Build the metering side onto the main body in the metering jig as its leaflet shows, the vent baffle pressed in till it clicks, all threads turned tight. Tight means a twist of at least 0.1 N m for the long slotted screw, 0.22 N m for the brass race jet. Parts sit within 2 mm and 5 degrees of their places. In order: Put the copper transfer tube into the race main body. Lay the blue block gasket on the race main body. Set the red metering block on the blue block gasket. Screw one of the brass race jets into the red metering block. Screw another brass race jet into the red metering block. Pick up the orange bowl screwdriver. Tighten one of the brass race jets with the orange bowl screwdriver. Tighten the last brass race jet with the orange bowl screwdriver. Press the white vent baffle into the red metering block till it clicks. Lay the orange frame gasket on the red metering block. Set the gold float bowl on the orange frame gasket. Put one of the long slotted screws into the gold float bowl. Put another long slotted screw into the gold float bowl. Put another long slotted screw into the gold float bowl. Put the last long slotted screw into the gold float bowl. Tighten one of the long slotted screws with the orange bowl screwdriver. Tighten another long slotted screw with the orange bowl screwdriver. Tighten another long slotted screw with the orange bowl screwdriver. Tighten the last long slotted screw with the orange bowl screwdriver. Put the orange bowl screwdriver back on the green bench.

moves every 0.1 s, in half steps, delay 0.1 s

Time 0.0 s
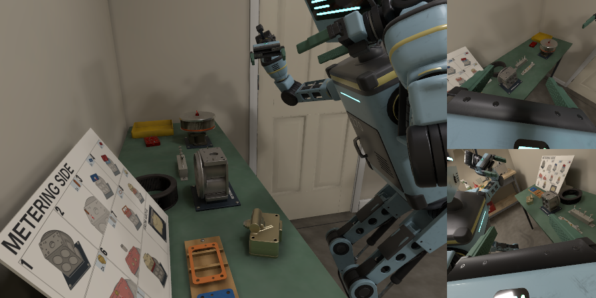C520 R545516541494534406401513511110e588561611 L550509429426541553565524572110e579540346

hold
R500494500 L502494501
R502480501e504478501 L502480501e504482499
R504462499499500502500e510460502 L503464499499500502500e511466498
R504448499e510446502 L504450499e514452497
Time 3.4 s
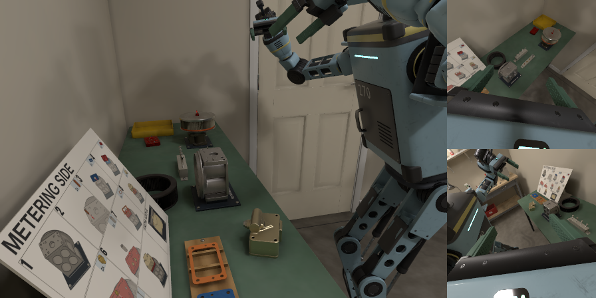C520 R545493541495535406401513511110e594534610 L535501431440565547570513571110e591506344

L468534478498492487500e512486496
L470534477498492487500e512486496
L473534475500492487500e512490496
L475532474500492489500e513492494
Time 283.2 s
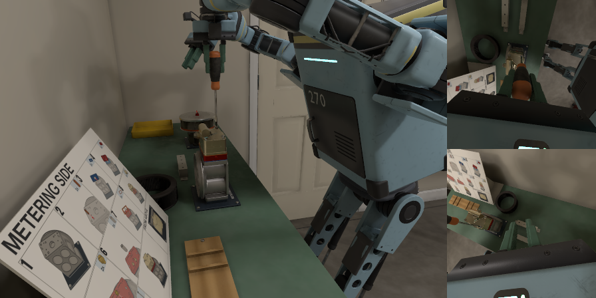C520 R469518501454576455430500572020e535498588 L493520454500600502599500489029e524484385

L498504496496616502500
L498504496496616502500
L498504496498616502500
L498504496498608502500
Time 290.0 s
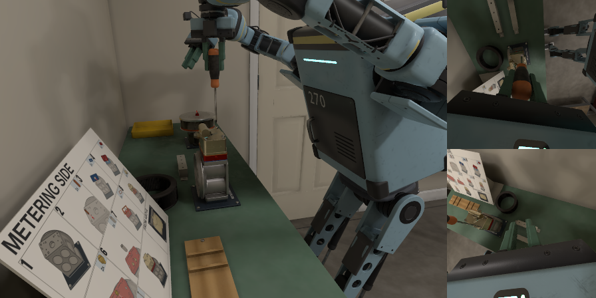C520 R469518501454576455430500572020e535498588 L493518454500600500600500501029e528475387

L500500502502382500500
L500498502502382500500
L498502502500380498500
L498500502500380498500e519470513
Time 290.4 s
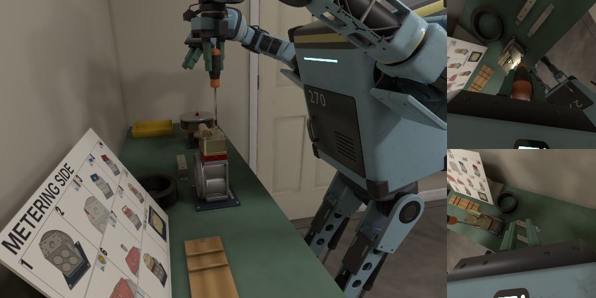C520 R469519501454577455430500572020e535498588 L493519454500600500562500579029e531470388

L498498500500382498500
L500498500500382500500
L500498500500382500500
L500500500500388500500
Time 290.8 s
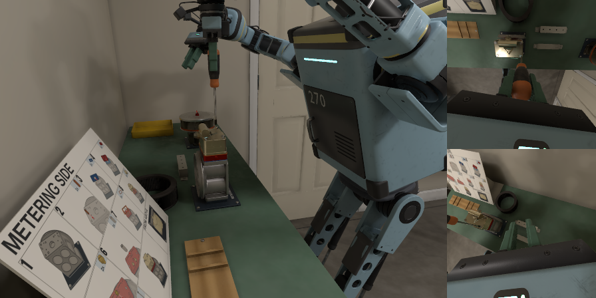C520 R469518501454576455430500572020e535498588 L492518454500600500478500598029e536464390

L500502500500430500500
L500504502500476500500
hold
hold
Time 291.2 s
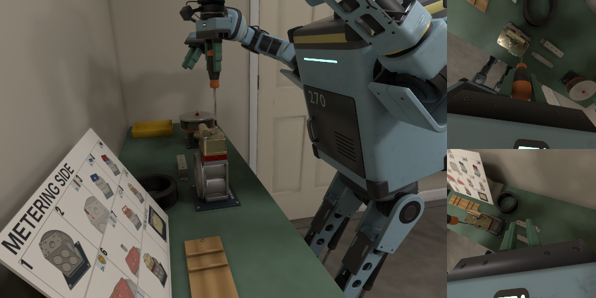C520 R469518501454576455430500572020e535498588 L492519454500600500449500586029e537462392

L500498498500500500500
hold
L500500500
hold
L502502500500498500500
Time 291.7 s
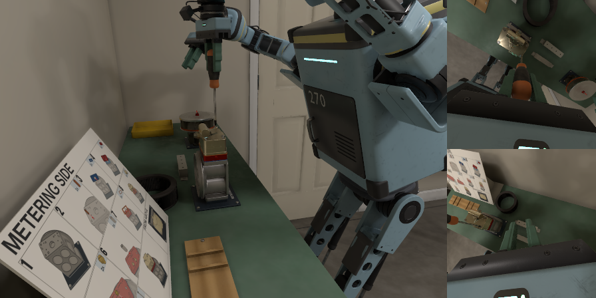C520 R469518501454576455430500572020e535498588 L492519454500600500449500586029e537462391

L502502498500492500500
L502504498500492500500e506494498
L502506500e506494500
L502504498
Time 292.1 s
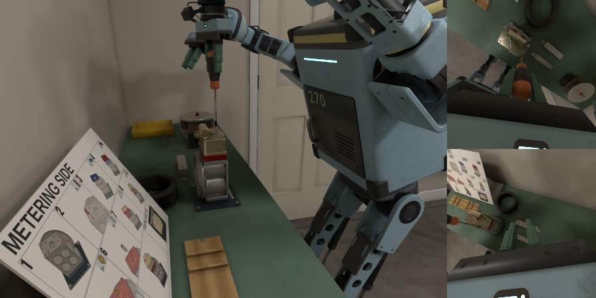C520 R469518501454576455430500572020e535498588 L493520454500600500445500584029e538461391

L504504494
L507504492500500498500
L507504490
L507504490
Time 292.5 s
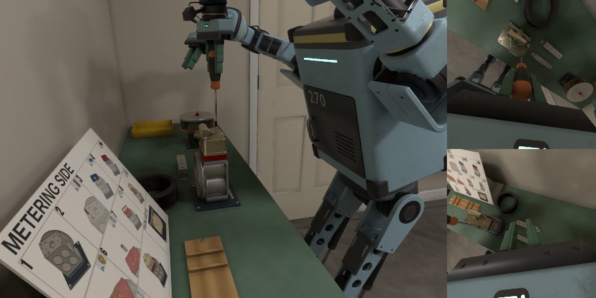C520 R469519501454577455430500572020e535498588 L493520453499600501445498584029e539460389

hold
L502504498496504498500
L498506504496508498500
L496508506496518498500
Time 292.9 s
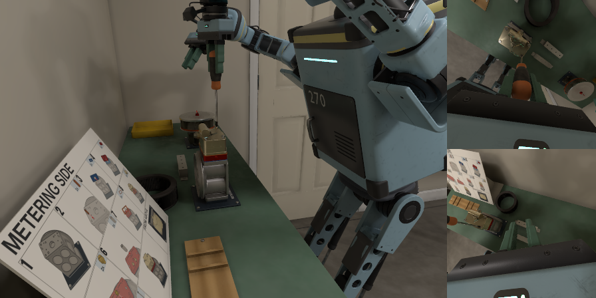C520 R469518501454576455430500572020e535498588 L493520453499600501447499585029e538461389

L498506504498528498500
L500504502500552500500
L500504500500584500500
L500504500500606500500
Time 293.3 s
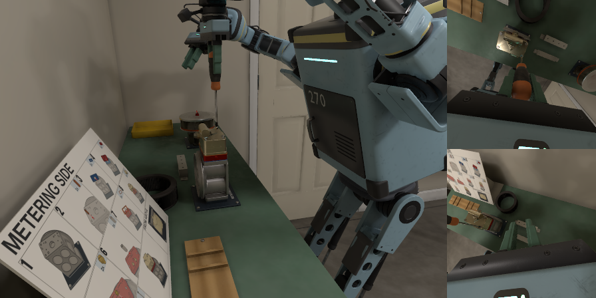C520 R469518501454576455430500572020e535498588 L493520454499600500485500599029e535464389

L500504500500612500500
L500504500500614500500e483526489
L500504500500614500500
L500504500500614500500
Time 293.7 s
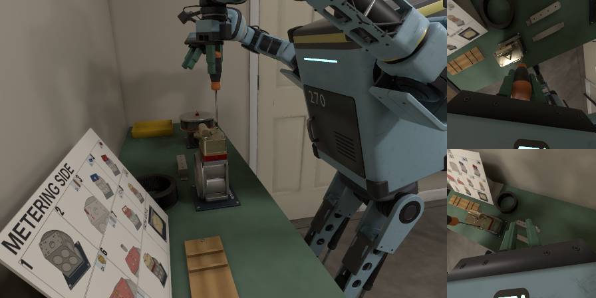C520 R469518501454576455430500572020e535498588 L493520454499600500563501577029e532470387

L500504498500614500500
L500504498500612498500
L500504498500612498500e486526493
L500504500500614500500
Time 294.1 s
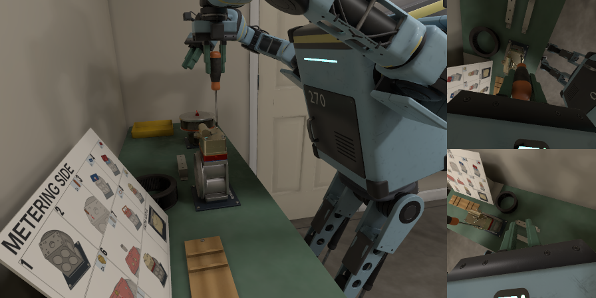C520 R469518501454576455430500572020e535498588 L493520454499600500600501504029e528475386

L500504500500614500500
L500504500500614500500
L498504498500614500500
L498504498500614500500e490520499
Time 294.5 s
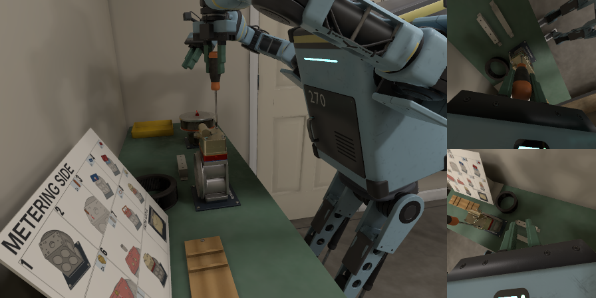C520 R469518501454576455430500572020e535498588 L493520454499600500569501428029e526481385

L500504500500614500500
L500500500500582500500
L500492500500530500500
L500488500500470498500
